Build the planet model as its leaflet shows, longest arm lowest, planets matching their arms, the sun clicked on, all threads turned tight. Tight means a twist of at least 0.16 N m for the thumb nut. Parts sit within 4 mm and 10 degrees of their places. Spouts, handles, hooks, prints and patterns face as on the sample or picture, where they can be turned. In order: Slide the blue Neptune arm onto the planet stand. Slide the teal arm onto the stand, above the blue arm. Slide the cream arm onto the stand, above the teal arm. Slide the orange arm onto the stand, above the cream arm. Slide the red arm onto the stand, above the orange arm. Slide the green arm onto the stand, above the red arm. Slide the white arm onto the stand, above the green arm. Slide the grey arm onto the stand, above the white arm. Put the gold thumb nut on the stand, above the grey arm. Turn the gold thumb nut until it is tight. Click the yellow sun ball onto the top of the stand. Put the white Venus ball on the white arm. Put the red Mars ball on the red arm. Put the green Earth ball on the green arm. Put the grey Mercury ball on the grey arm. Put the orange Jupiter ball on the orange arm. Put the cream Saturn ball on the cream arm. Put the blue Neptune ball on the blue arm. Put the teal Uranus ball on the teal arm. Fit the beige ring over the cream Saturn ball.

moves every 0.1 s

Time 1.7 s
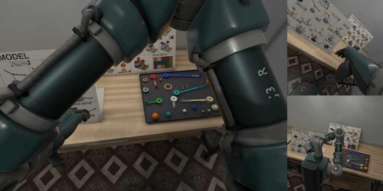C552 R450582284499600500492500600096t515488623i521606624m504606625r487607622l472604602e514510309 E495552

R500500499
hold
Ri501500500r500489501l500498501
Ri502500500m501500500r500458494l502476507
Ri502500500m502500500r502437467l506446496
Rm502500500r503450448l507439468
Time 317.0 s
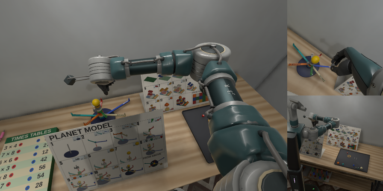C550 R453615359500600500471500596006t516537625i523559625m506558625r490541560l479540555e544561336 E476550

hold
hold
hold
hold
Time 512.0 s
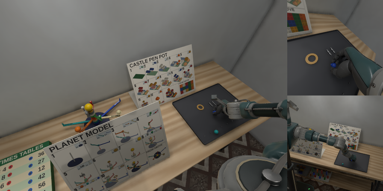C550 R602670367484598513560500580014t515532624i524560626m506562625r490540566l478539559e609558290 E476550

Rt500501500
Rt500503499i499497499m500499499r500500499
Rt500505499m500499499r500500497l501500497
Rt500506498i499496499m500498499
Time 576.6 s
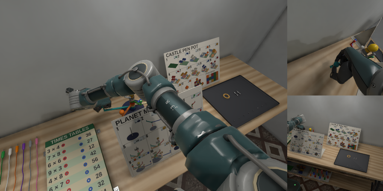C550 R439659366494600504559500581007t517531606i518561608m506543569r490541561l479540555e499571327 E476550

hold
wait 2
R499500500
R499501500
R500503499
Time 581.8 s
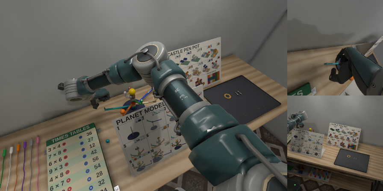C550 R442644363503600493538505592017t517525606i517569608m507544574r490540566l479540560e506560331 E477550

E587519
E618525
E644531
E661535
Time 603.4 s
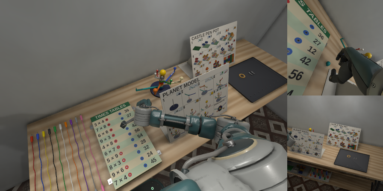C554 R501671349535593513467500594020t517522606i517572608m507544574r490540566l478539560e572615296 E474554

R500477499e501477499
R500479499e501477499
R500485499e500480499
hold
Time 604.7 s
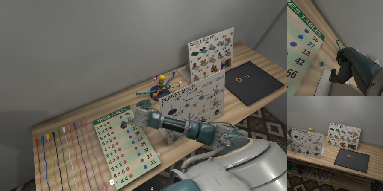C554 R501673349535593512467500594020t517522606i517572608m507544574r490540566l478539560e570620290 E474554

Re495512482
R500499499
hold
hold
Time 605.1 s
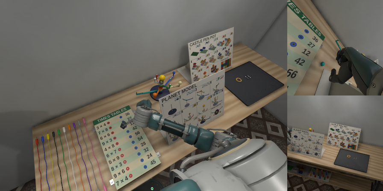C554 R501673350535593513467499594020t517522606i517572608m507544574r490540566l478539560e569623285 E474554

hold
R500504499500504499500t500503500i500497500
R501510500500508498500t500502499i500498499l501500499
R501518500500514497500t500504499i500496499m500500497r500500497l501500497
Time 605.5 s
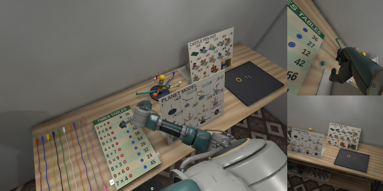C554 R501676350537592510474500596017t517524606i517570607m507544574r490540566l479539559e566624285 E474554

R502523500500517496500t500501500i500499500m499500500r500501500l501500500
R502526500499520495500i500498500m499500500r500501500l500499500
R503525501499520495500i500499501m500500502r500500502l500500501
R502520501499517496500i500498500
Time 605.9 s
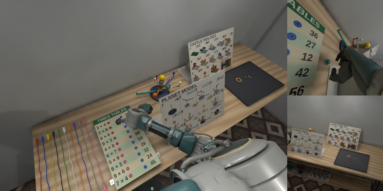C554 R503686350544590498500503600015t517525606i517568608m506543574r490540566l479539559e555629283 E474554

R501515501499514497500t501503499i501496499m500500498r500500498l500501499
R500508502499515497500t500501500i500500499m500501500r500499500l500500501
R500503502499517497500i500501500m500500501r500500501l500500501
R500501501499519497500r500500501
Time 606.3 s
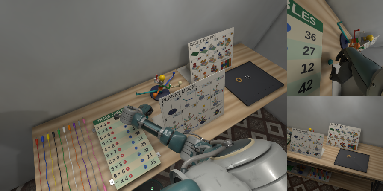C554 R503689350546588486522504597014t517526606i517567607m506544574r490540566l479539560e545631284 E474554

R500501501499520497500
R500502501498521497500
R500502502498521497500
R500502502498520497500
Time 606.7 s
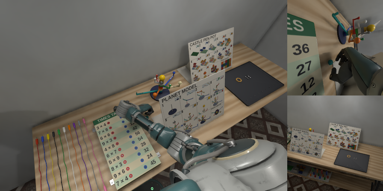C554 R504690350542586471549506587014t517526606i517567607m506543575r490540566l479539560e534631287 E474554

R500501502498520497500
R501501502497520497500
R501501502497520497500
R501501501498517498500
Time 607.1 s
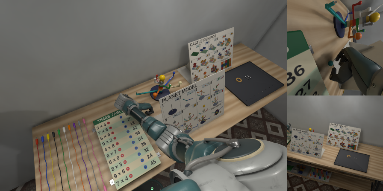C554 R504691350536582456571507570014t517526606i517567607m506543575r490540566l479539560e523628292 E474554

R500501500499513499500
R501500500499507499500
hold
R499499499
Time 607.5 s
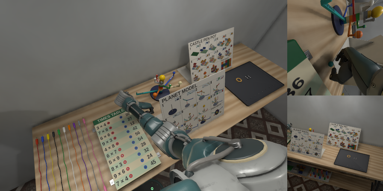C554 R504691351532582452577507563014t517526606i517567607m506543575r490540566l479539560e519626295 E474554

hold
hold
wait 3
R500502499
R500505499
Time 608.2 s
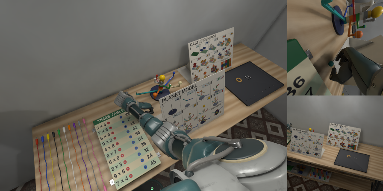C554 R504691350533582452577507564014t517526606i517567607m506543575r490540566l479539560e519626295 E474554

R500507499
R499506499
R499506499
R499506499
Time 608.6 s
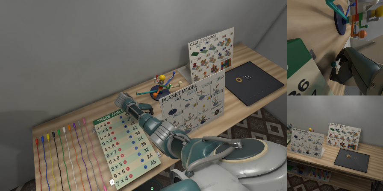C554 R503694351533581452577507564014t517526606i517567607m506543575r490540566l479539560e518625295 E474554

R500504498
hold
hold
hold
hold
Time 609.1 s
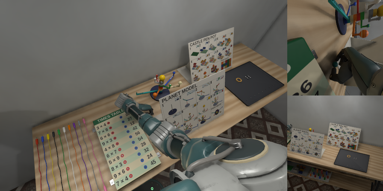C554 R503695350533582452577507564014t517526606i517567607m506543575r490540566l479539560e518625295 E474554

R499501499
R499502499
hold
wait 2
Rt500505500i500496500
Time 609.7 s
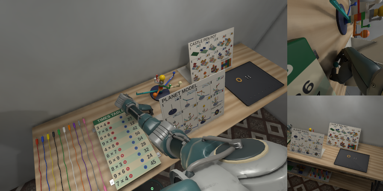C554 R503696350532582452577507564014t517526606i517567607m506543575r490540566l479539560e517625295 E474554

hold
Rt501504500i501495500
hold
Rt500498500i500499500
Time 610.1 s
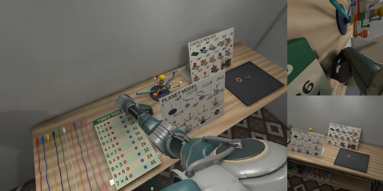C554 R503696350533582452577507564008t517530606i518563608m506543575r490540566l479539560e517625295 E474554

Rt500499499i500499499m500500498r500500498l500500498
Rm500500497r500500497
Rt500502499i500498499m500500497r500500497l501500497
Rm500500497r500500497
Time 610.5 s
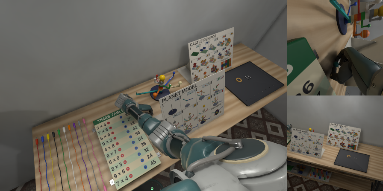C554 R503696350532582452577507564009t517529606i518563607m506543572r490540563l479539558e517625295 E474554

Rm500500497r500501498l500501498
Rt500501500i500498500m500500497r500501498l500501498
hold
Ri500497500
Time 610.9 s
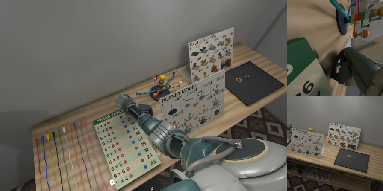C554 R503696350533582452577507564007t517531606i518562608m506544568r490541561l479540555e517625295 E474554

hold
hold
hold
R500497499
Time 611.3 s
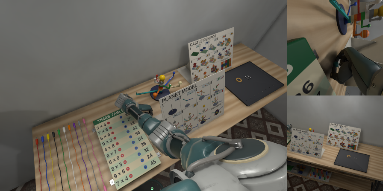C554 R503696350532582452577507564007t517530606i518562608m506543568r490541561l479540555e517625295 E474554

R500494499501500501500
R501492500505501503500
R501493501509502505500e516507493
R502494502513503507500
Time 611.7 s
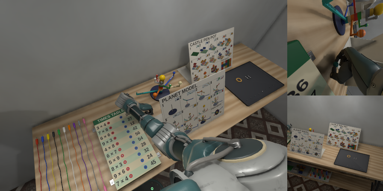C554 R504694351529585457577506563007t518530606i518562608m506543568r490541561l479540555e521627293 E474554

R502495503515503508500
R502495504516504509500
R501495504515504508500
R501495504513503507500
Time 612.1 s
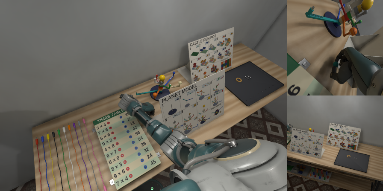C554 R504693354517595474580502560007t518530606i518562608m506543568r490541561l479540555e528630287 E474554

R501496502510502505500
hold
R500499499
hold
hold
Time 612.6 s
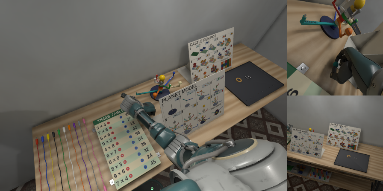C554 R504692355512598483581500558007t518530606i518562608m506543568r490541561l479540555e531632284 E474554

Ri501497498
R499499499502500501500
R498500500506500504500
R498501500511500508500
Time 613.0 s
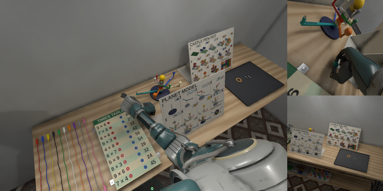C554 R504692355510598486581500559007t518530606i518562607m506543568r490541561l479540555e532632283 E474554

R498501500513500511500e521504487
R498501499514500511500
R497502501514500511500
R496504500514500511500
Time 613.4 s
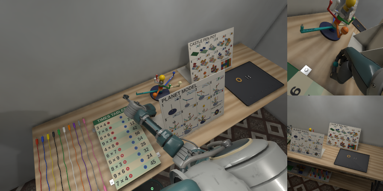C554 R502693357496600504581501559007t518530606i518562607m506543568r490541561l479540555e539634277 E474554

R497504501515500511500
R497505500515500511500
R498505501515500511500e516501485
R497505501513500511500
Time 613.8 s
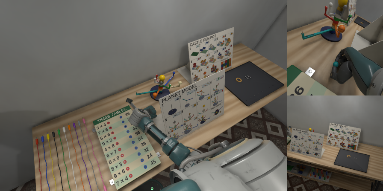C554 R501695359481595524581501559007t518530606i518562607m506543568r490541561l479540555e545635270 E474554

R498503500509500507500
hold
hold
hold
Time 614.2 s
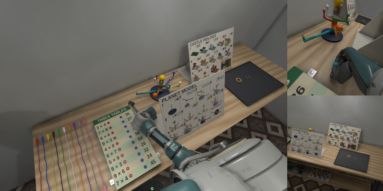C554 R500695359475592531581502559007t518530606i518562607m506543568r490541561l479540555e547635268 E474554

R500500499
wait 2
R500500499
R499501499
hold
R499500499
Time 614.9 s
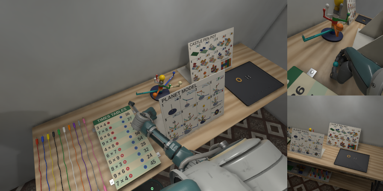C554 R500696359475592531581502559007t518530606i518562607m506543568r490541561l479540555e546635268 E474554

hold
hold
R500500499
hold
R500500499
hold
hold
R500500499
R500501499
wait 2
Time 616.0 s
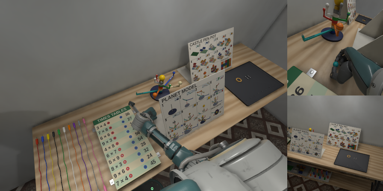C554 R500696359475592531581502559007t518530606i518561607m506543568r490541561l479540555e546635268 E474554

hold
hold
R499501499
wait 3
R500501498
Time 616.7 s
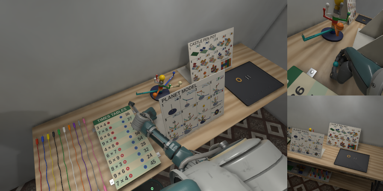C554 R500697359475592531581502559007t518530606i518561607m506543568r490541561l479540555e546635268 E474554

hold
hold
R500501499
hold
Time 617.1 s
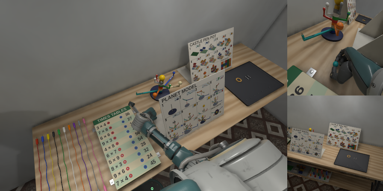C554 R500697359475592531581502559007t518530606i518561607m506543568r490541561l479540555e546635268 E474554

hold
hold
Rt500502499i500499500
hold
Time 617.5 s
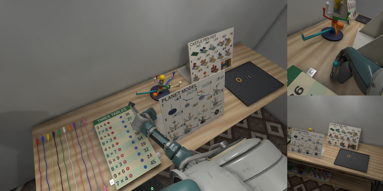C554 R500697359475592531581502559006t518531606i518561607m506543568r490541561l479540555e546635268 E474554

R499499500
hold
hold
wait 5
Rt500499500i500499500
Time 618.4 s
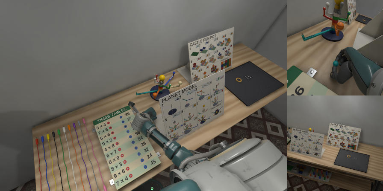C554 R500697359475592531581502559005t518532606i518561607m506543568r490541561l479540555e546635268 E474554

Ri500501500
Rt500498500i500502500
Rt500498500i500503500
Rt500497500i500503500
